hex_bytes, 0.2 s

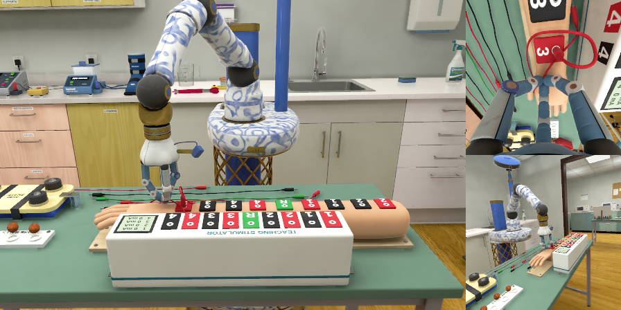R -173 385 781, 1 100 -1, -58 0 -81, 0, tips 0 -9 146, 7 4 146, -4 4 145. Base. Camera 1297, -1 34 94, 100 2 0

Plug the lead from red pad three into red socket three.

800800800800800800CA08007A880086484080979683D805800800800
